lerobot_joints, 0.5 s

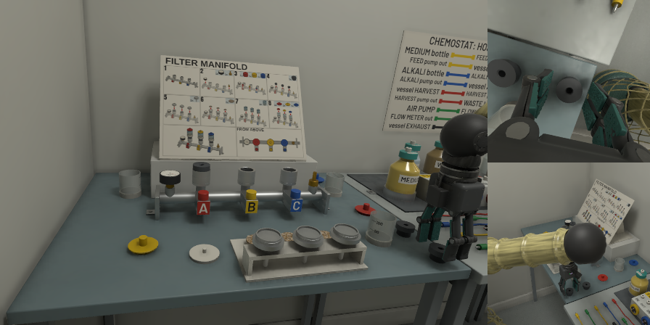R joints 150 61 4 137 86 56 -12, 460 -390 41, -2 -7 -100, -94 34 0, 60. Torso joints 615. Camera 215 298 362, 79 -54 -29, -54 -84 8
{"j1.pos": 149.9, "j2.pos": 60.6, "j3.pos": 4.3, "j4.pos": 137.5, "j5.pos": 85.9, "j6.pos": 56.2, "j7.pos": -11.7, "grip.pos": 54, "t1.pos": 614.9}

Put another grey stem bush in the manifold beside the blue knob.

{"j1.pos": 150.0, "j2.pos": 60.6, "j3.pos": 4.2, "j4.pos": 137.5, "j5.pos": 85.8, "j6.pos": 56.2, "j7.pos": -11.6, "grip.pos": 32, "t1.pos": 614.9}
